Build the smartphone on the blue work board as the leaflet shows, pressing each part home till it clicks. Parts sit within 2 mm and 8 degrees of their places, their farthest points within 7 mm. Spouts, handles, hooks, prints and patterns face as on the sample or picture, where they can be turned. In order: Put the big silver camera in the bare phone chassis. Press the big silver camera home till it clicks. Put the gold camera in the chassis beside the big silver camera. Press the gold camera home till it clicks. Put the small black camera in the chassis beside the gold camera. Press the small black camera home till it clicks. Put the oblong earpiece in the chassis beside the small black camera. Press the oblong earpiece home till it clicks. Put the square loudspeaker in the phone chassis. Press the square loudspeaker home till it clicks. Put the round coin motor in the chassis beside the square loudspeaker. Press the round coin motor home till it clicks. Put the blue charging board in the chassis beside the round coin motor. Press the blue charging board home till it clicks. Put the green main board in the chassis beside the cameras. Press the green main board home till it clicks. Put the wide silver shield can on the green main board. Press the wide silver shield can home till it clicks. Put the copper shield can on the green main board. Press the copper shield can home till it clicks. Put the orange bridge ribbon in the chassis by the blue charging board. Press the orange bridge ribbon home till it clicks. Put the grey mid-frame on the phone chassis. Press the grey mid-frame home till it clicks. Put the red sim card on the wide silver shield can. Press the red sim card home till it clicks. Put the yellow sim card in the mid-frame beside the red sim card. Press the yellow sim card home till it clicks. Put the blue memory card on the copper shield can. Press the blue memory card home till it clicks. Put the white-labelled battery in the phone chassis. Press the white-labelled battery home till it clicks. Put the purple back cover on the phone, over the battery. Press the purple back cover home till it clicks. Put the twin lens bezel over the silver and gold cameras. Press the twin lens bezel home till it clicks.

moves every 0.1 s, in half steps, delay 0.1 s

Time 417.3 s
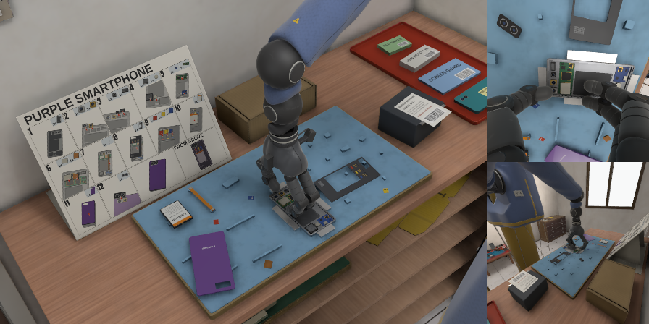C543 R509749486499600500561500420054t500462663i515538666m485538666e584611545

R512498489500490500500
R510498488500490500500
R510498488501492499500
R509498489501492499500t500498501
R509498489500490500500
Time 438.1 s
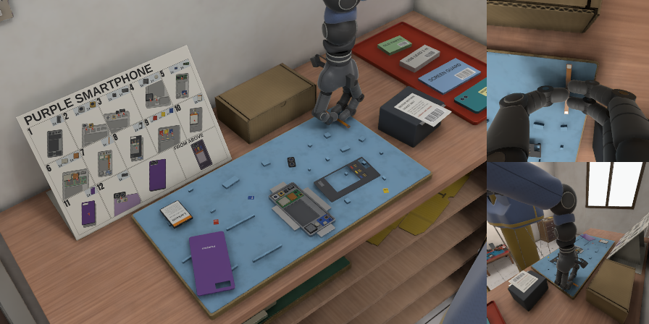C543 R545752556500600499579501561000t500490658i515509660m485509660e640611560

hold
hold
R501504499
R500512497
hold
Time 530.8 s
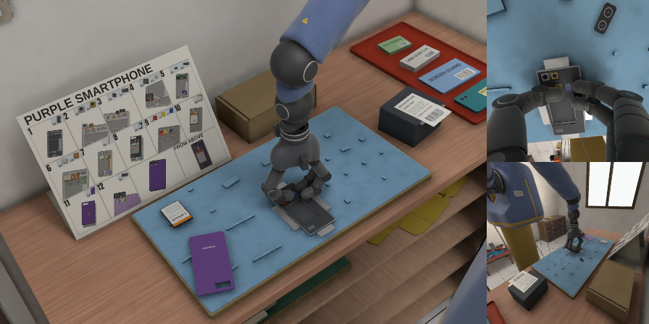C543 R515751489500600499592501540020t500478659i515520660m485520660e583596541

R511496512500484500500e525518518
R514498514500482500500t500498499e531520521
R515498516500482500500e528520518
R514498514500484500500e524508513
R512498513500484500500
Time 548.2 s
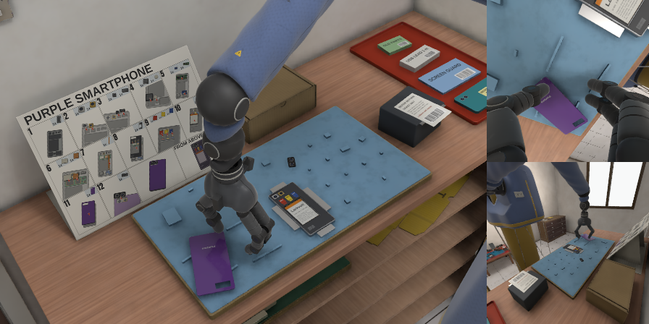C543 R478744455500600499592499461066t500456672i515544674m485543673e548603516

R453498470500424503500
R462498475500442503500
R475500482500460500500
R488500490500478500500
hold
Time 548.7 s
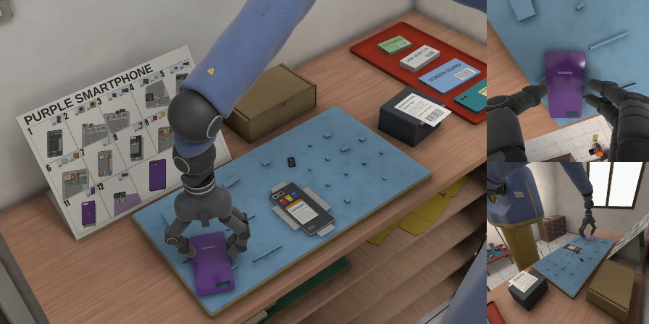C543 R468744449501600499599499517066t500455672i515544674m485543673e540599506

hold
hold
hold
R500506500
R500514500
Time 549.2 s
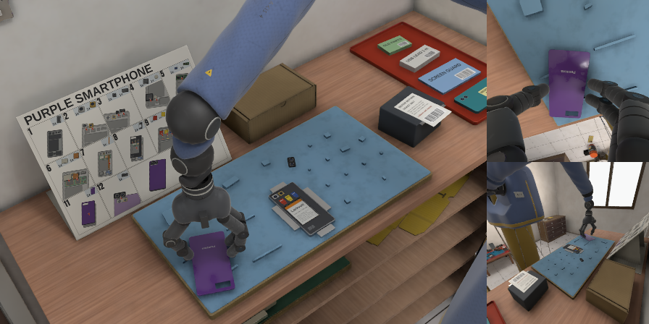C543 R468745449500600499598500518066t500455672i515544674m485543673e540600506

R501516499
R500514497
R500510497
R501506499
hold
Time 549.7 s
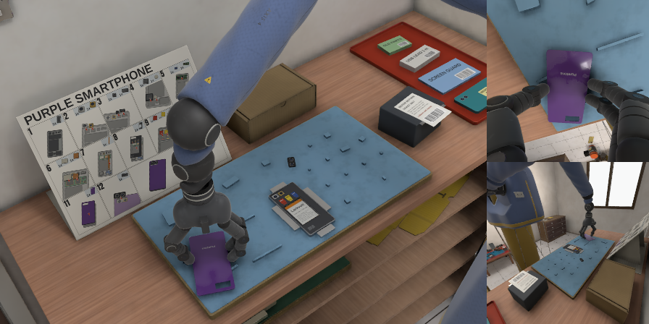C543 R468749449500600499598500518066t500456672i515544674m485543673e540602506

hold
Rt500499501
hold
Rt500502500i500499500m500499500
R500506497t500506499i500496500m500496500
R500512497
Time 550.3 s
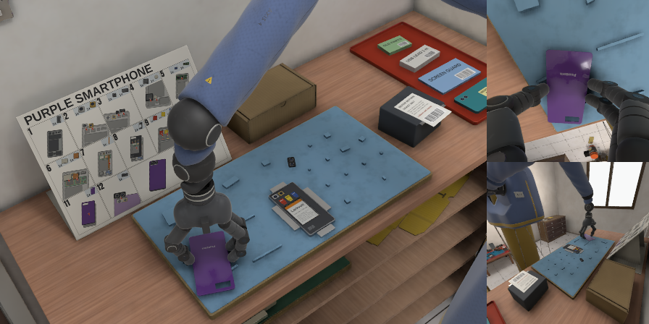C543 R468749449500600499598500518066t500456672i515544674m485543673e540603507

R501510499t500504499
R501510499500500500500
hold
hold
R501498499
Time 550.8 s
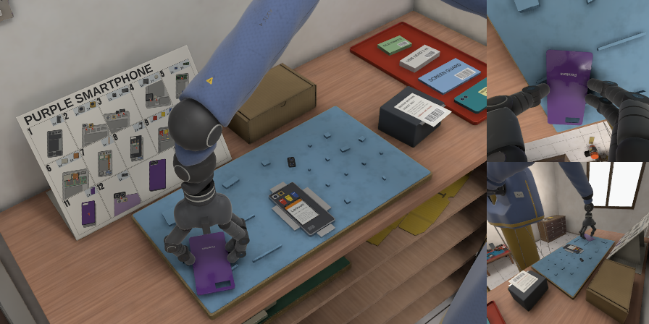C543 R468749449499600499598501518065t500456671i515544674m485543673e540603507

R501488499
R500480497i500497499m500497499e499482493
R501474499500504500500i500498499m500498499e503480497
R517476506500526500500t500502499i500498499m500498499e518498522
R534482515501548501500t500498498i500500495m500500495e529508536
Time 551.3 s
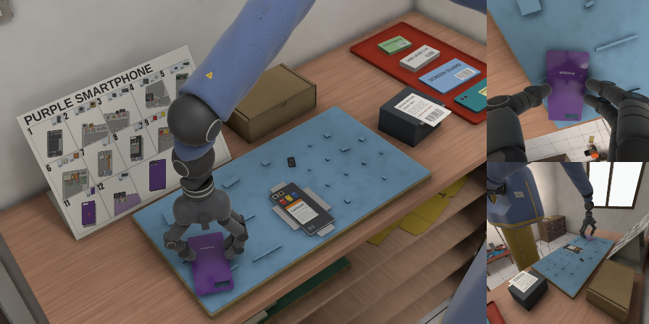C543 R468745449500600499599501514057t500460671i515540673m485539673e542600509

R527490513501536501500t500501493i500499493m500499493e521512527
Rt500501493i500499493m500499493e507508510
Rt500502494i500497492m500497492
R499498496500500500500t500501497i500497494m500497494
Rt500501497
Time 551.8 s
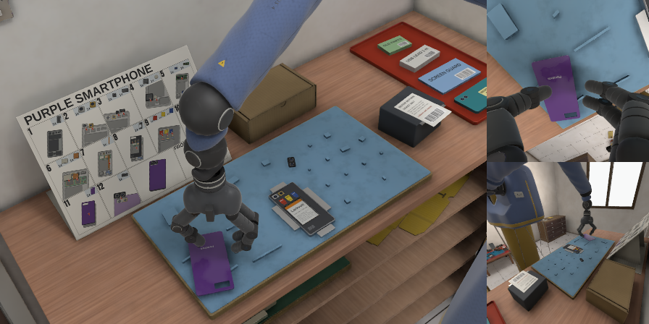C543 R472743452499600499600501493051t500462663i515536663m485536663e545600512

Rt500502497
Rt500501501i500498499m500498499
Rt500499503i500500499m500500499
Rt500501500
Rt500501497m500501500
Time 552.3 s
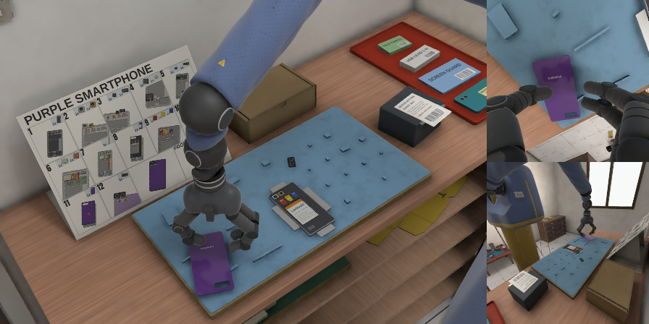C543 R472743452499600499600501493049t500462662i515534660m485534660e545600512

hold
hold
hold
R499498496500498500500i500501502m500501502
R488502490501484499500t500497507i500505511m500505511
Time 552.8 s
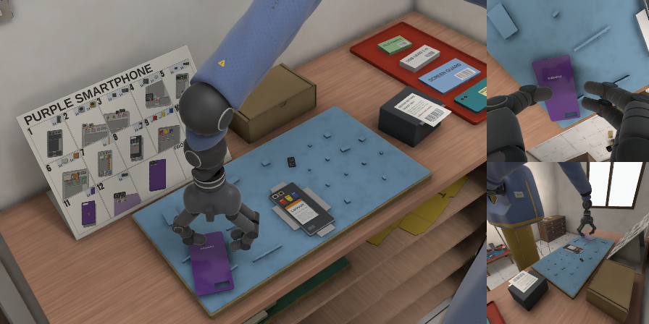C543 R472743452499600499600501494048t500464659i515535660m485534660e545600512

R478506482501470499500t500492513
R475504480500466497500i500503508m500503508
R479500484500472497500i500504505m500504505
R489498491500484500500t500497502
Rt500499501
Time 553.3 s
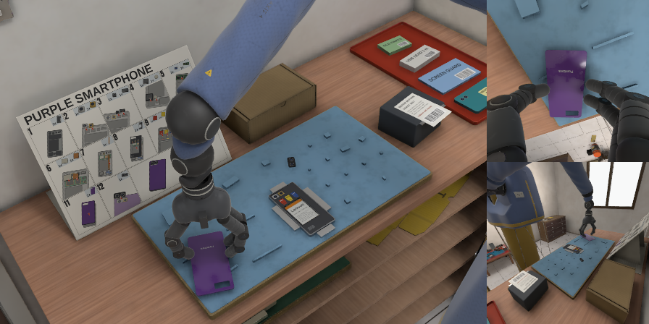C543 R467744448501600499598499518064t500456672i515542672m485542672e540599505

Rt500501500
Rt500502499
R500500497t500500499
R500506497t500499500
R500514500
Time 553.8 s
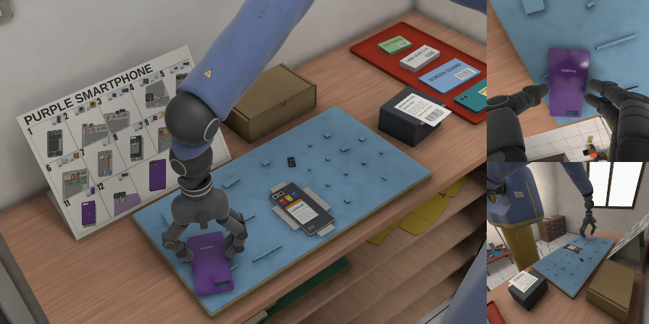C543 R467745448500600499598500519065t500456672i515544674m485543673e540600506

R500516500499500501500
R500514497
R501510499
hold
R500502497
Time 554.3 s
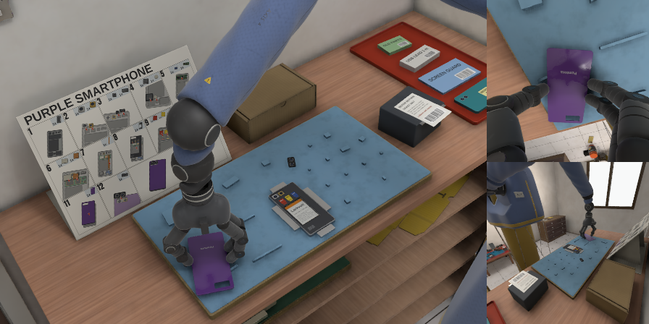C543 R467749448500600498598501519066t500455672i515544673m485543673e540603506

hold
hold
R500506500t500502500i500499500m500499500
R500512500t500505499i500496500m500496500
hold
R501510499m500496500
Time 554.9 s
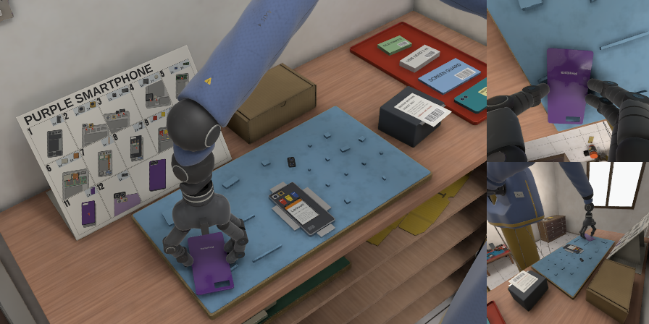C543 R467749448499600498598501519065t500456672i515544673m485544673e540603507

hold
hold
R501498499
R501488499
R500480497i500497499m500496499
R504474499501504499500t500503499i500498499
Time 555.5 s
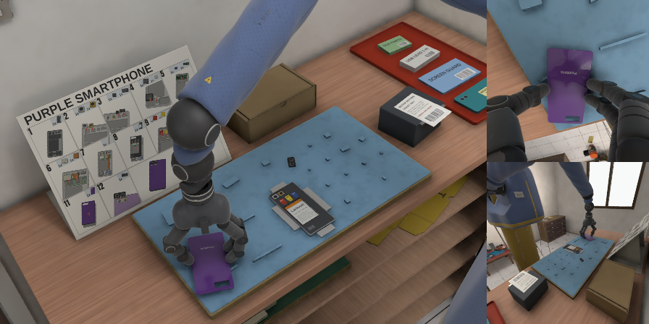C543 R467748448500600498598501519060t500459671i515541674m485541673e540602507

R518476508500526500500t500503499i500498499m500498499e515492516
R531482515500548500500t500498497i500500495m500500495
R525490512500536500500t500501493i500499493m500499493
Rt500501493i500499493m500499493
Rt500502495i500497493m500497493
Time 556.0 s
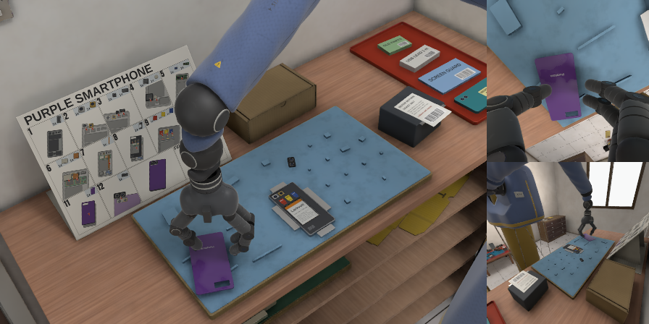C543 R471743451499600499600501495056t500460668i515538669m485538668e545601512

R499498496500500500500t500501497i500497494m500497494
Rt500501497
R501498499t500501496i500499498
Rt500501501i500499499m500499499
Rt500498503m500501500
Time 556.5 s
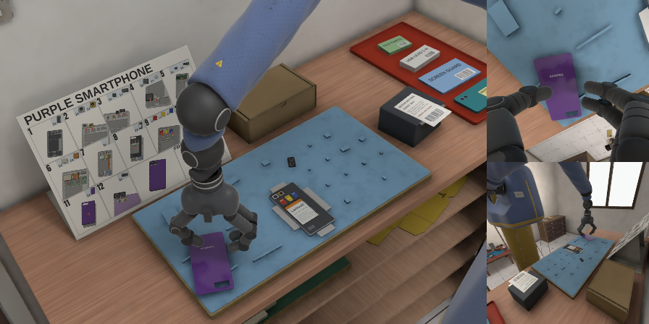C543 R472743451499600498600501494049t500463660i515535660m485534660e545601512

Rt500501499m500501500
Rm500500501
hold
R499498496500498500500t500499502i500505507m500504507
R490500493500484500500t500495510i500505511m500505511
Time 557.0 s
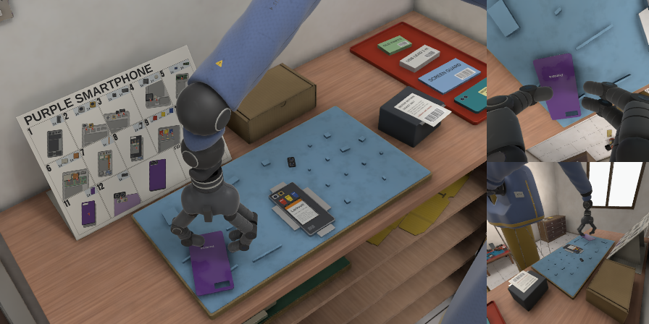C543 R472743451499600498600501494048t500464659i515534660m485535661e545601512

R482504487500472500500t500492513
R479504484500468500500t500494509i500505507m500505507
R481500485500472500500t500495504i500504504
R490498493500484500500t500498501
R499498496t500499500
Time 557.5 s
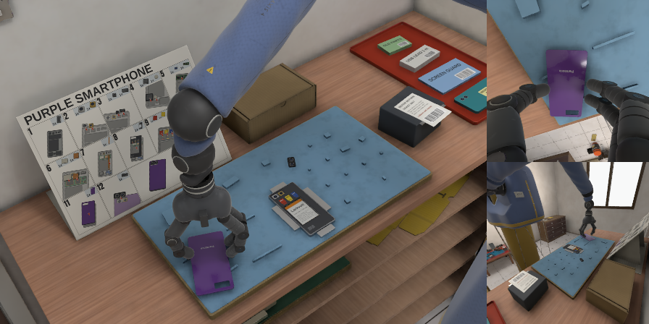C543 R467744448500600498598501518066t500455672i515543673m485543673e541600507

Rt500502499
hold
R501500499t500499500
R501508499503500500500t500499500
R501514499
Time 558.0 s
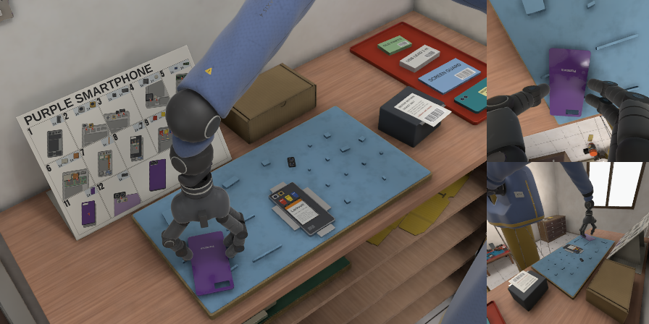C543 R467744448500600498598501519066t500456672i515544674m485544674e541600507

R500516497
R499514499
R499510499
R501504499
R501500499
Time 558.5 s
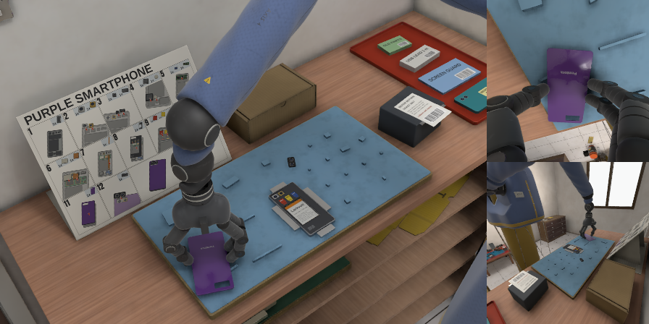C543 R467749448500600499598500519066t500455672i515544674m485544674e540603506

hold
Rt500500501
hold
R500502497t500502500i500499500m500499500
R500506497t500505499i500496500m500496500
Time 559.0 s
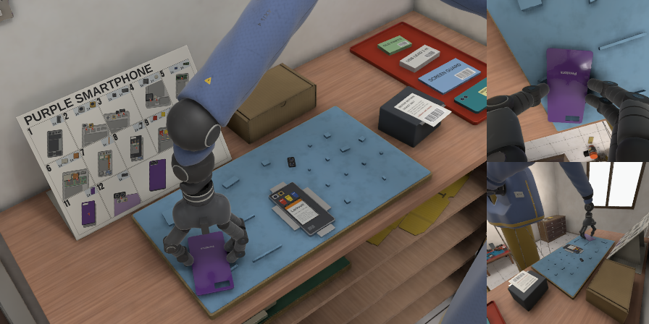C543 R467749448500600499598501519066t500455672i515544674m485544674e540603506

R501510499
R501510499
Rt500504499
hold
hold
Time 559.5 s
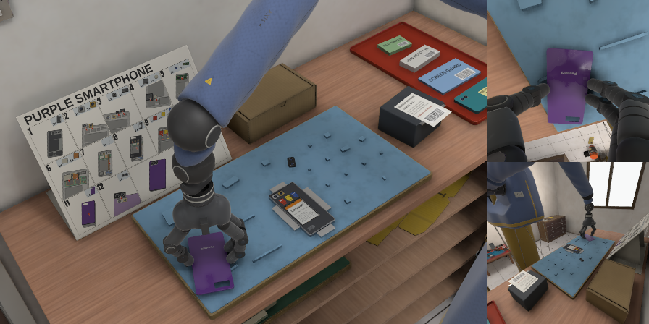C543 R467749448499600499598501519065t500456671i515543674m485543674e540603507

R501498499
R501488499
R500480497i500497499m500496499
R501474499500504500500t500503500
R518476508500526500500t500502499i500498499e517492517
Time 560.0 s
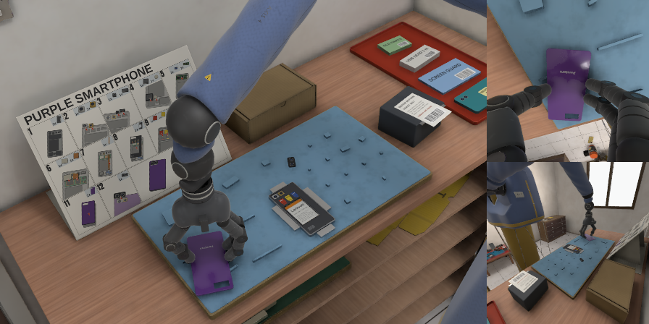C543 R467745449499600499598501518057t500460671i515540673m485540673e541601507

R534482515500548500500t500498498i500500495m500500495e526500530
R525490512500536500500t500501493i500499493m500499493e521510527
Rt500501493i500499493m500499493e505508509
R500498497501502499500t500502494i500497492m500497492
Ri500497494m500497494
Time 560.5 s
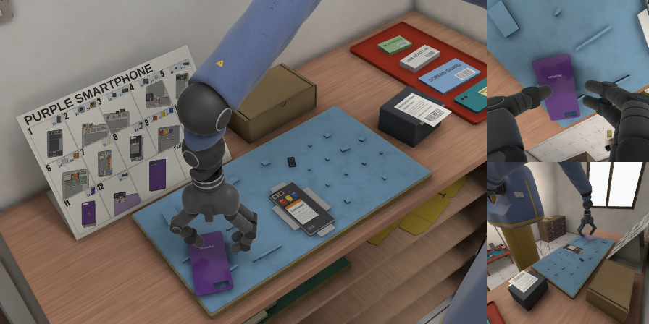C543 R472743451499600499600501494052t500462663i515537664m485537664e544600511

Rt500501498
Rt500502497
R497500497500496500500t500501499i500501501m500501501
R489502491500482500500t500500504i500503505m500503505
R481504485500470500500t500495510i500506510m500506510
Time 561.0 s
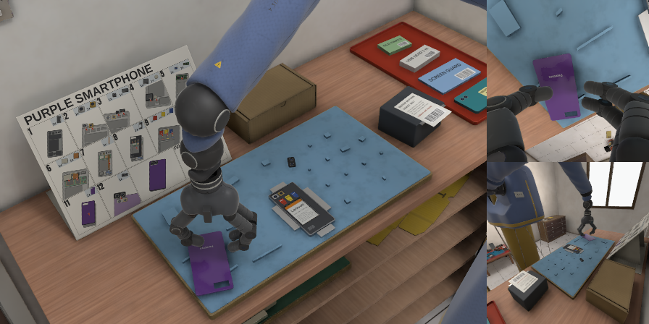C543 R471743451500600499600500500050t500463661i515536662m485536662e543600510

R478504485500466500500t500492511i500507511m500507511
R480502488500472500500
hold
Rt500496502m500501501
R501496499500500500500t500499500i500500501
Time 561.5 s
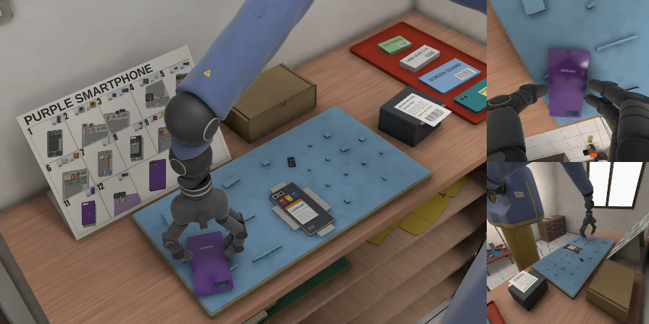C543 R467744448500600499598500519066t500455673i515543673m485543673e540599506

Rt500501499
Rt500501499
R499500499
R499508499
R501516499
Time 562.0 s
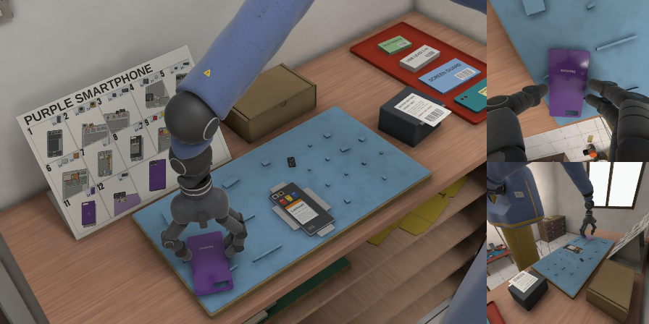C543 R467745448500600499598500519067t500455672i515543674m485544673e540600506

R501516499
R500512497
R500508497
R501504499
hold
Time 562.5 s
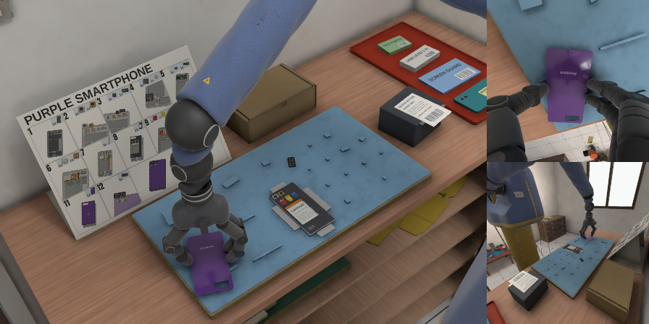C543 R467748448500600499598500519067t500455672i515543674m485544673e539602506

hold
R499506499t500501500m500498498
R499512499m500495493
R501510499t500502500i500499500m500499500
Rt500505499i500494499m500497502
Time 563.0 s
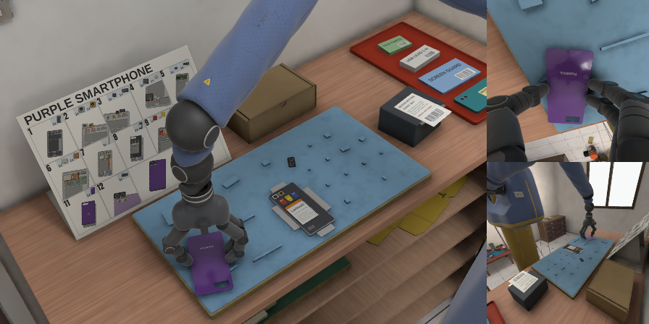C543 R467749448499600499598501519066t500455672i515545674m485541669e539603506

Rm500500504
Rm500499502
Ri500496500
hold
R501508499
R501498499
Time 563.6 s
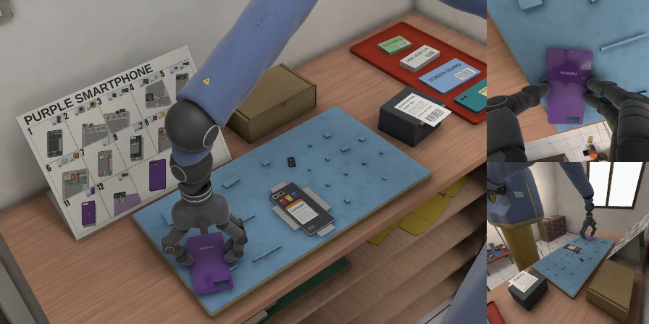C543 R467749448500600498598500519064t500456671i515543674m485542672e539603506

R503488497
R503480497t500505498i500497498m500497499
R504474499500504500500t500503499
R518476508500524500500t500503499i500498499m500497499e518492519
R532482516501546501500t500497498i500500495m500500495e527500532
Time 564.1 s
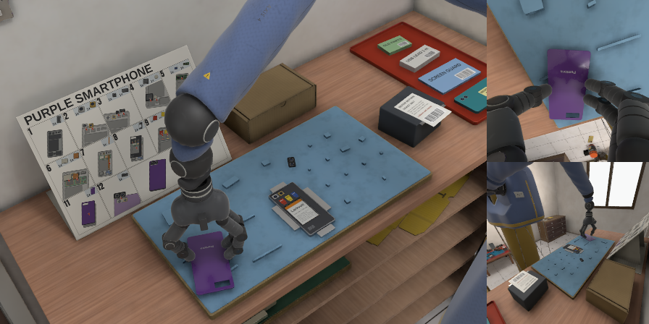C543 R467745449500600499598500518056t500461670i515539672m485539672e540601507

R525490512500536500500t500500493i500499493m500498493
R508496503500514500500t500500493i500499493m500499493
Rt500502494i500497493m500497493
Ri500497495
R500498497500500500500t500501498
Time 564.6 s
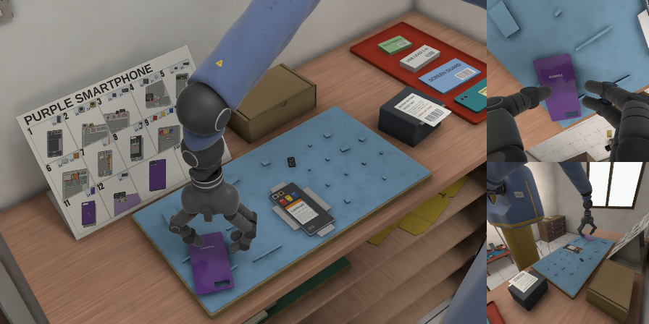C543 R471743451499600499600501494051t500462662i515535662m485535662e545600511

Rt500502499i500501500
Rt500502503i500498499m500497499
Rt500500501i500500499m500500499
Rt500499499
Rt500500497m500501500
